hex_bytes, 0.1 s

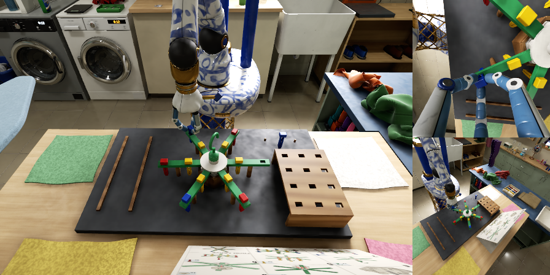R -57 502 579, 1 100 4, -44 4 -90, 16, tips 0 -16 147, 14 8 146, -14 8 146. Base. Camera 614, -1 69 73, 100 1 0

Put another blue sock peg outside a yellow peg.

7FF804832800800800FCF8007E980882582180F7DE80381C800800800
